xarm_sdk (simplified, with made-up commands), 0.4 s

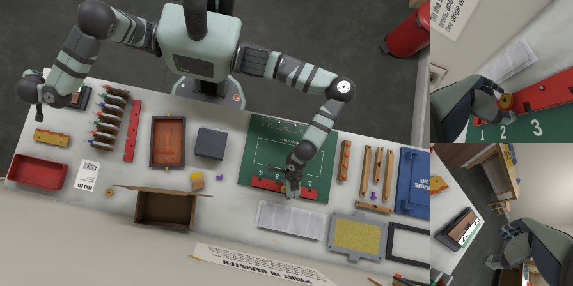R 329 -450 267, -36 5 -93, -17 -98 2, 52, tips 13 7 104, 17 72 106, 3 72 106, -10 72 102. L 475 454 36, -1 0 -100, -91 -42 1, 30, tips 13 -10 105, 13 -69 106, 6 -36 62, -8 -34 55. Base. Camera 527 168 1097, -16 -3 -99, -23 97 1
right.set_servo_cartesian([328.6, -450.0, 267.4, 179.1, 21.0, -10.3])
right.set_gripper_position(552)
right.move_thumb(13.2, 6.8, 104.4)
right.move_index(17.4, 71.7, 105.7)
right.move_middle(3.2, 71.7, 105.6)
right.move_ring(-10.1, 71.8, 102.3)
left.set_servo_cartesian([475.5, 454.0, 36.0, 179.6, 0.0, -65.1])
left.set_gripper_position(313)
left.move_thumb(12.9, -10.2, 104.7)
left.move_index(12.9, -68.6, 105.5)
left.move_middle(5.6, -36.5, 62.0)
left.move_ring(-8.3, -34.0, 55.4)
base.move(0.0, 0.0, 0.0)

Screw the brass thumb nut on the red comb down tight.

right.move_thumb(13.1, 6.9, 104.4)
right.move_index(17.4, 71.5, 105.8)
right.move_middle(3.2, 71.8, 105.7)
right.move_ring(-10.1, 71.7, 102.3)
left.set_servo_cartesian([475.4, 453.7, 35.8, 179.6, 0.0, -65.1])
left.set_gripper_position(236)
left.move_thumb(12.9, -14.7, 104.7)
left.move_index(13.0, -63.6, 105.5)
left.move_middle(5.6, -36.6, 61.9)
left.move_ring(-8.3, -34.0, 55.5)
base.move(-0.1, -0.1, 0.0)
